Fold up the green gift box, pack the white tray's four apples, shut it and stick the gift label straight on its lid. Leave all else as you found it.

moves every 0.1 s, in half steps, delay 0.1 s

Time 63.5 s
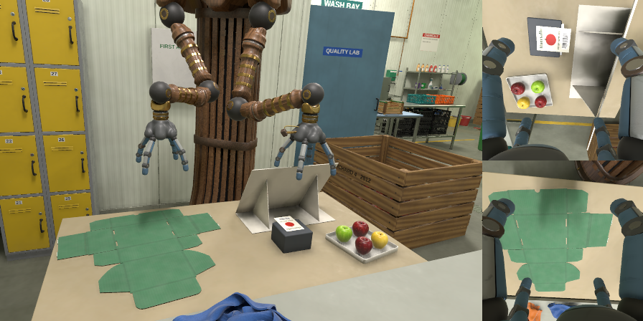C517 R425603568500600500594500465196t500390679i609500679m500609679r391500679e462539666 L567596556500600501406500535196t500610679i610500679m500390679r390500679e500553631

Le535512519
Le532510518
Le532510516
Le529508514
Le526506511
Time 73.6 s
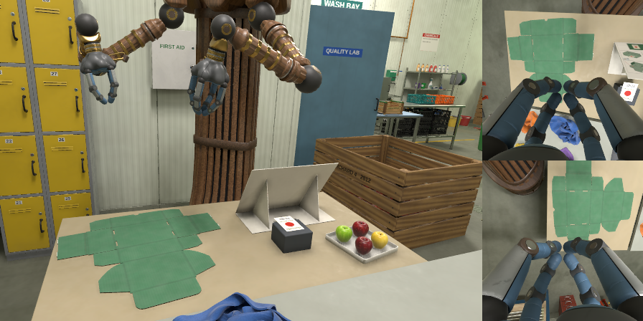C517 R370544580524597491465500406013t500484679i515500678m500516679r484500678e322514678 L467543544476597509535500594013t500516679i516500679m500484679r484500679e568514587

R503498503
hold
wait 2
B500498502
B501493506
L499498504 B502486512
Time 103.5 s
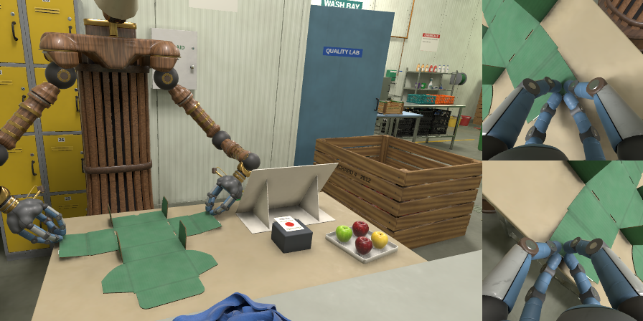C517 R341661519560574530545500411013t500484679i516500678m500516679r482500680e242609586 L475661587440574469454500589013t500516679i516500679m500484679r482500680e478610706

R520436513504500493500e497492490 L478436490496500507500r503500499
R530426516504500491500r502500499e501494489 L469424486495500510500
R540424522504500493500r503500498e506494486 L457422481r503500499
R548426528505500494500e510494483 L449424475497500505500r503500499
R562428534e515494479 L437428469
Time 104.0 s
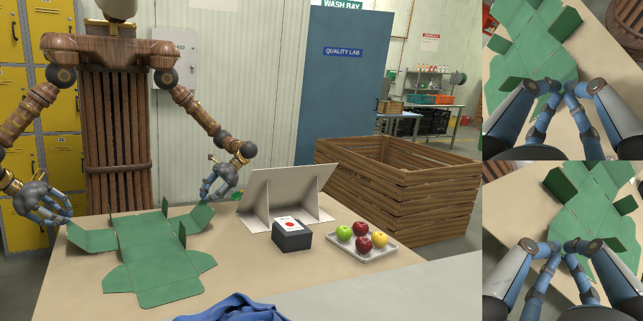C517 R348642523564569532545500411013t500484679i516500678m500516679r484500679e241607584 L468643583436570467454500589013t500516679i516500679m500484679r484500679e480608705

R576430540e522496475 L422432462
R586444546e530498475 L410444457499502502500r501500499
R589460549r501501500e537502477 L408460456
R592478550e542508479 L405478455
R592496550499500498500r500501501e547512482 L405496455
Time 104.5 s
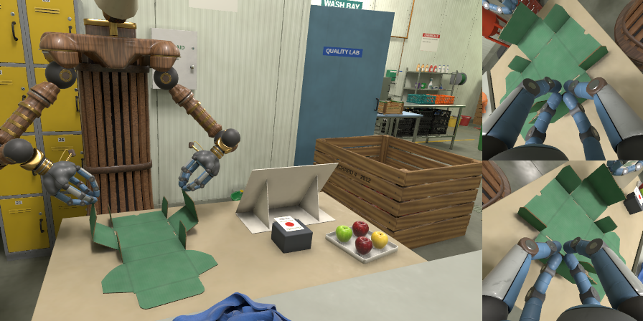C517 R371628534564569533545501411013t500484679i516500678m500516679r485500678e248606578 L446628572435569467455500589013t500516679i516500679m500484679r486500678e482607696

R586514546497500503500e547510482 L412512457501500496500r499500501
R577526542494500508500e546506480 L422526462504498491500r498500502
R565534535495500510500r498501501e542504481 L435534469505498490500r497500502
R550538529495500510500r497500502e537502485 L447536476505500488500
R535534521493500510500 L462534484505500488500
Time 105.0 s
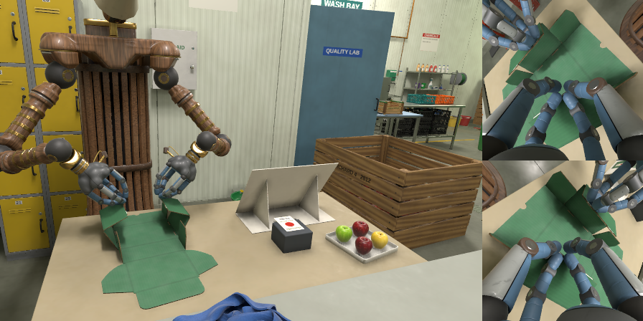C517 R392634545559574531546501411013t500484679i516500678m500516679r486500678e260607572 L424634561440574470454499589013t500516679i516500679m500484679r485500678e479609683

R523526514493502510500r496500502 L472526489503500489500r497500501
R515508510494502508500 L481508493502500491500
R506488507497500505500r497500501 L491488498503498495500r497499501
R481466493497500505500 L518466511503500495500
R454450478496500507500 L545450524504500493500
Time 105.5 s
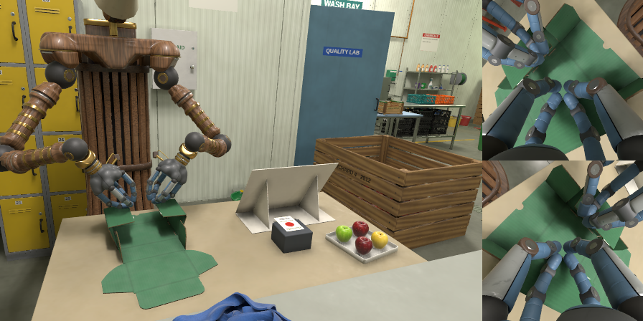C517 R396637548553580527545500411013t500484679i516500678m500516679r483501679e266606568 L420637559447580473454500589013t500516679i516500679m500484679r484500679e479608677

R435444469495500510500e466456470 L562444534505500488500r498500501e546456507
R425448466492500515500e461448468 L570448540508500485500e551448510
R420458461490500517500r499500500e462446469 L579458542510500483500e547446511
R419466459491498519500 L581466543511500480500e543446512
R422470462490498522500 L576472540513502480500r501500500e542444507
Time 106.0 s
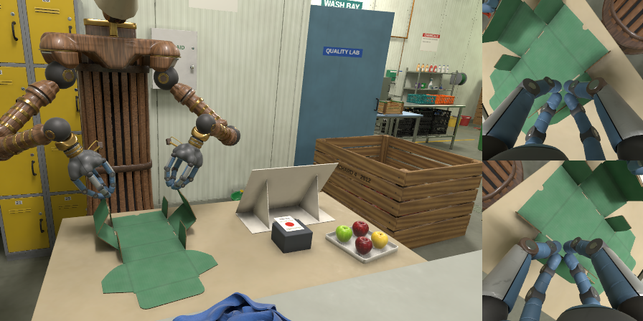C517 R377624538542588520545499411013t500484679i516500678m500516679r482500680e256594561 L439624569458588478454501589013t500516679i516500679m500484679r482500680e491596680

R435474469490500524500r501500499 L565476535513502480500
R461486482494500516500r502500499 L537484520508500485500r502500499
L510494507
R498500501r501500500
hold
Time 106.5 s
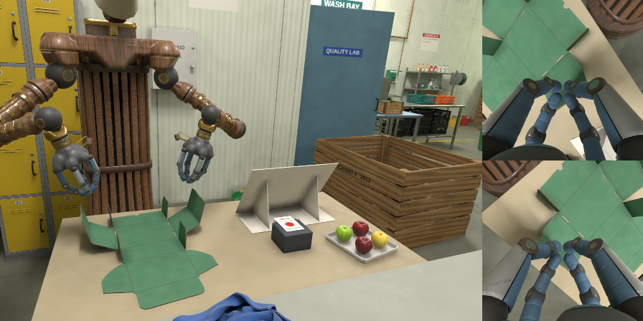C517 R365620532530594516545500411013t500484679i516500678m500516679r484500679e250585556 L451621575470594484454500589013t500516679i516500679m500484679r484500679e498587682

R504498499498502501500t500497500i504500501m500503500r497500500 L490498503499500498500t500502500i503500500m500497500r498500500
R533502478498508507500t500491500i509500501m500508500r491500500 L445496506490498486500t500508500i508500500m500492500r492500500
R566506454496514514500t500486500i514500501m500514500r486500500 L396494508482496474500t500513500i513500500m500486500r487500500
R579510442495518518500t500483500i517500500m500517500r483500500 L374494506479494471500t500517500i517500500m500483500r483500500e485512450
R580508439493518519500t500483500i519500500m500519500r481500500 L374494504479494471500t500518500i519500500m500481500r481500500
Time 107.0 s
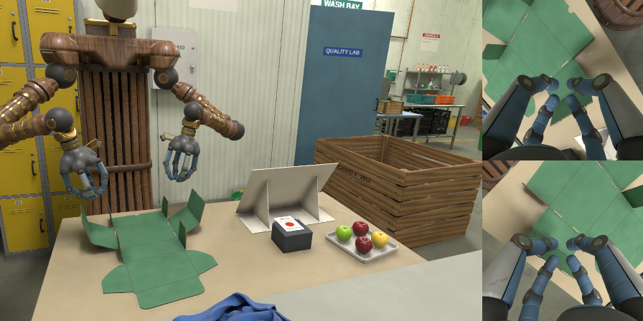C517 R375621524524596512539502408033t500473679i525500679m500525679r474500678e259581550 L436620575483595475453514587031t500526679i524500679m500475679r475500678e496589679

R579506442492518517500t500484500i518500500m500518500r482500500e601456454 L378496502479496473500t500517500i519500500m500482500r481500500
R575506445492518515500e599456463 L382498501481496477500
R568506449493516512500e596460472 L391502497483496478500
R565506452493514512500e594464479 L398504492486496481500e431522393
R562510455493514510500e592470488 L401506489487498483500e419528401
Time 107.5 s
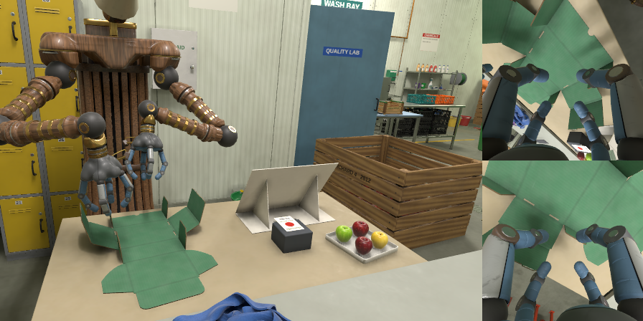C517 R395624508510599505523503403071t500454679i545500679m500545679r454500678e287569538 L405620574507591458456540580071t500546679i545500679m500455679r455500678e487591653

R554518463493512510500 L405508488487498483500m500499500e418518405
R546524466494512508500 L409506487487498485500e421502407
R534536473493510506500 L411512489487498485500e432468397
R520546484495506504500 L415520487489498484500e440430382
R514552490497502503500 L420528490490498488500e440414386
